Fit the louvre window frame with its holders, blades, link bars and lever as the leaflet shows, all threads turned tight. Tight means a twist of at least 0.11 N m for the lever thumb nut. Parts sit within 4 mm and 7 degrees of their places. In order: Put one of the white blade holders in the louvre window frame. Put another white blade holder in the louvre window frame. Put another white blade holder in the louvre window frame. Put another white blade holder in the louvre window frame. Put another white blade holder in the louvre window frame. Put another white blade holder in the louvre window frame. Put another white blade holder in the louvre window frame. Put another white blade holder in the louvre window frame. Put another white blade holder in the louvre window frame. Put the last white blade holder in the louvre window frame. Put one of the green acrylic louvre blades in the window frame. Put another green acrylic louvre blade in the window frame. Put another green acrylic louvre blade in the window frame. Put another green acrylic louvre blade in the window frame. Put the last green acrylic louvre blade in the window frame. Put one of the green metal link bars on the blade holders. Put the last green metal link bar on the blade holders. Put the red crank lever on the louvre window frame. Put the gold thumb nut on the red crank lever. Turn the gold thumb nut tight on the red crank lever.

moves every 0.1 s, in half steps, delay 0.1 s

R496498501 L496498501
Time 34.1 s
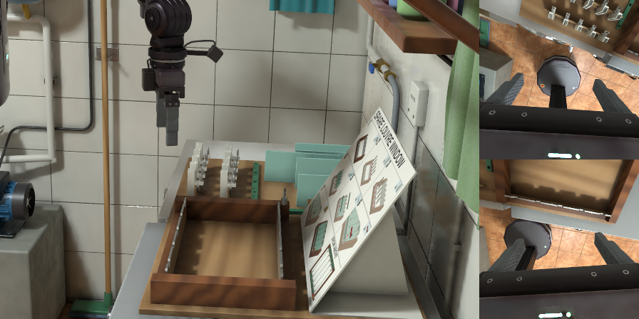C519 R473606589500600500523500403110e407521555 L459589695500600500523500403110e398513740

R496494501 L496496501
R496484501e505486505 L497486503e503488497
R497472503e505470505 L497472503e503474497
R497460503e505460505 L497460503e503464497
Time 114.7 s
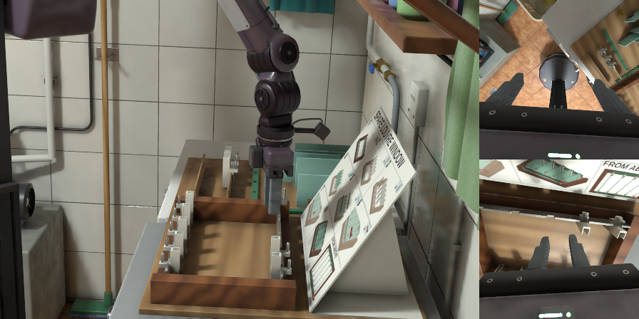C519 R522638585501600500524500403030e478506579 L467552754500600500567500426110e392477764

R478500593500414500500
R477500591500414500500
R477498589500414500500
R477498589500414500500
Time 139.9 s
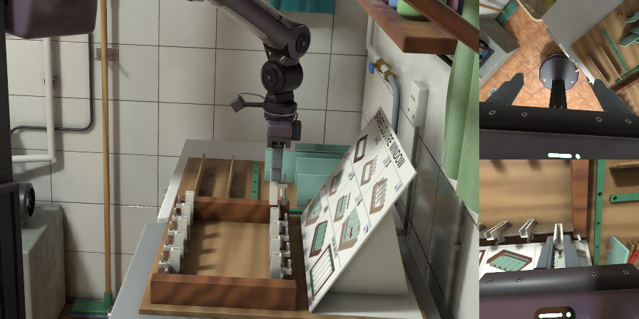C519 R527637622500600500503500600013e482528577 L468553754500600500567500426110e392477764

hold
hold
R496502501
R497508503
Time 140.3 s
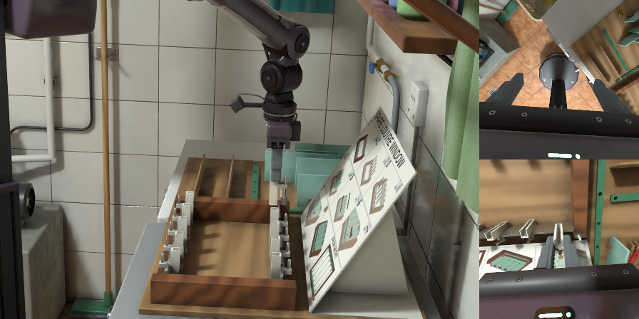C519 R527637622500600500504500600013e482528577 L467552754500600500567500426110e392477764

R499518502
R498526501
R500528500
R502526499
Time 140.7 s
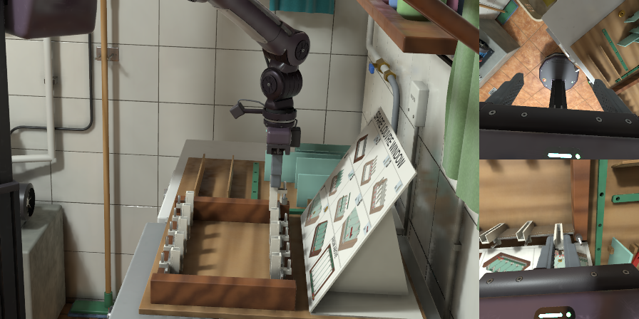C519 R527641622500600500503500600013e484529579 L468553754500600500567500426110e392477764

R500528500
R498530501
R498526501
R498518501
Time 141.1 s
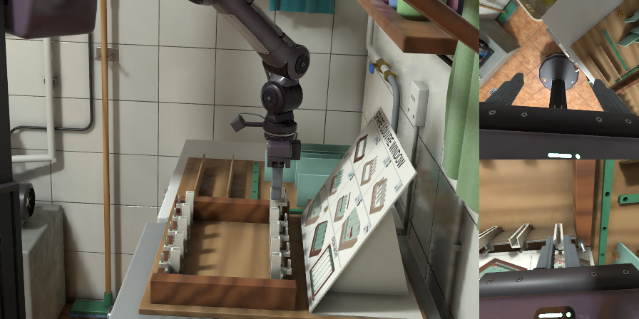C519 R527648622500600500503500600013e487530582 L468553754500600500567500426110e392477764

R498510501
R498504499
hold
R498498501
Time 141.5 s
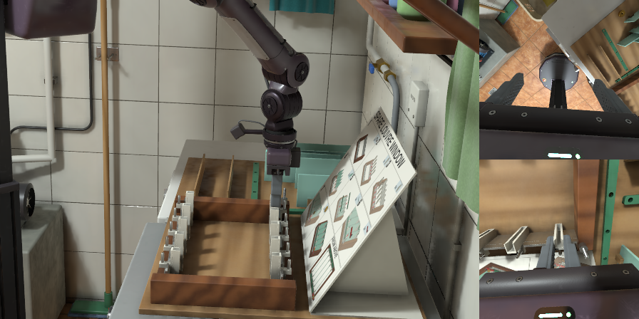C519 R527652622500600500504500600013e488531583 L468553754500600500567500426110e392477764

hold
hold
R498498501500500500517
hold
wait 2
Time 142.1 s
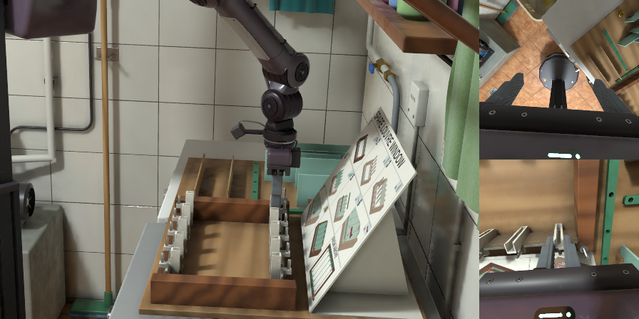C519 R527652622500600500504500600016e488531583 L468553754500600500567500426110e392477764

hold
hold
R498490499
R498478499
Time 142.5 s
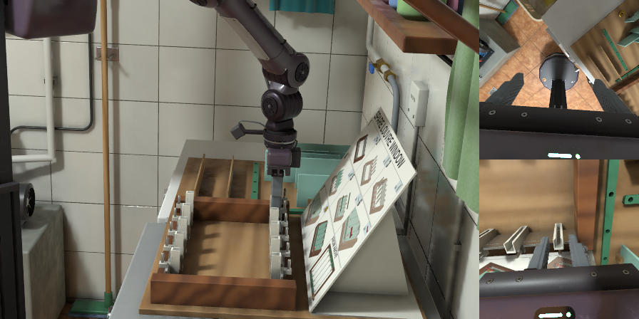C519 R528651622500600500504500600030e488531583 L468553754500600500567500426110e392477764

R496454501
R497424505500502500500
R502424529500518500494
R504452565500546500500
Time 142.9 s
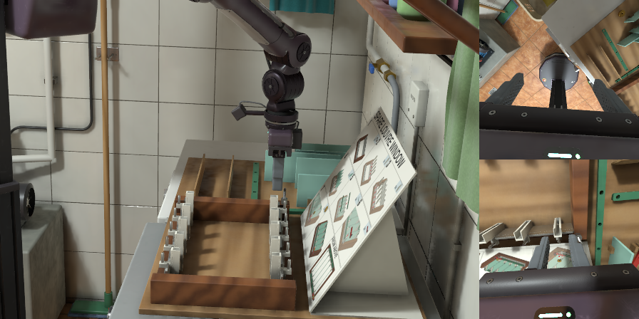C519 R528639623500600500506500600030e484529579 L468552754500600500567500426110e392477764

R506476583500568500500
R509490576500580500500
R507496564500584500500
R503498557500586500500
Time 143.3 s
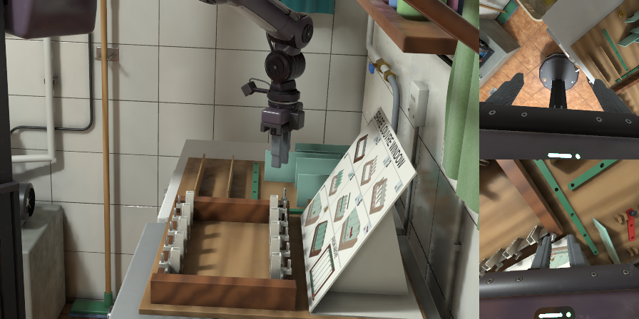C519 R530635640500600500556500583024e490530585 L468553755500600500567500426110e392477764

R501498558500588500500e537506546
R501498558500588500500e536504548
R506496559500586500500e532504547
R504498559500586500500e530508550
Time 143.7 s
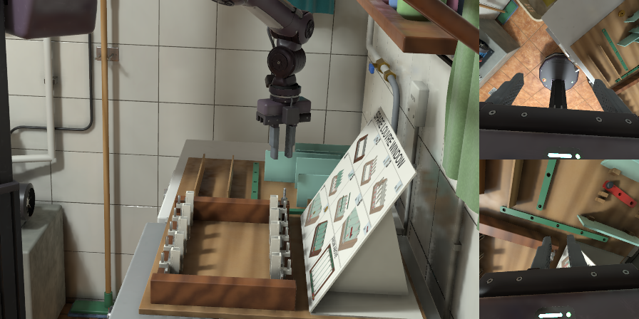C519 R531635652500600500595500531024e497532594 L467553754500600500567500426110e392476764

R504498559500586500500e529508552
R504498559500588500500
R504498559500588500500
R503498557500586500500
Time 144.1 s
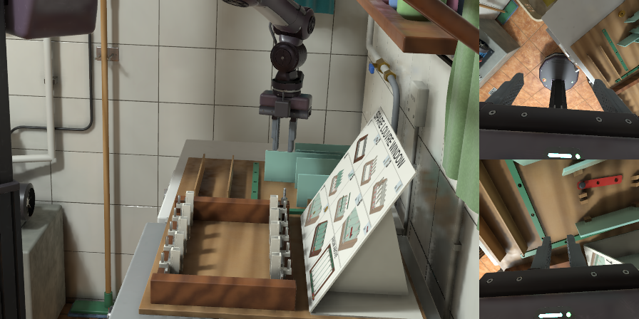C519 R533635666500600500594500465024e503533604 L468553754500600500567500426110e392477764

R503496557502586499500
R503498557500586500500
R504498559500586500500e516512560
R504498561499588498500
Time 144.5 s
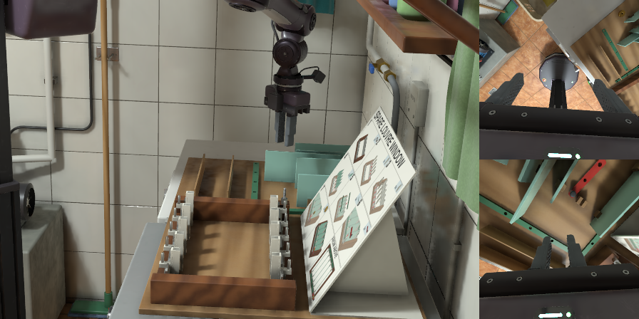C519 R535635679499600500553500415024e507537615 L467552754500600500567500426110e392477764

R505502565499582498500
R506512573500572500500
R504518565502552499500
R501520541502526499500
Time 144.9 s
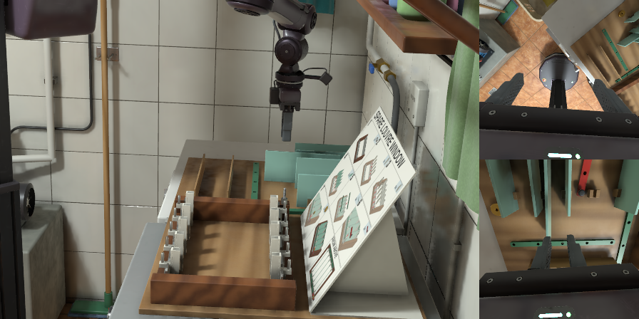C519 R537637694500600500497500400024e509541629 L468552754500600500567500426110e392477764

R498516515500508500500
R497506503
hold
hold
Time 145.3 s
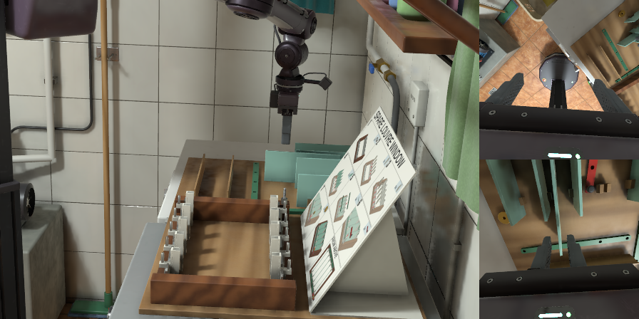C519 R537640697499600500490500401024e509543635 L468552754500600500567500426110e392477764

hold
R496510501
R496522501
R496536499
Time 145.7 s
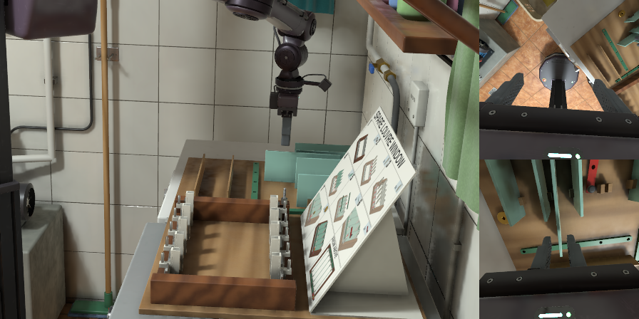C519 R537642698500600500490500400024e509544635 L468553754500600500567500426110e392477764

R498544499
R496536499
R496522501
hold
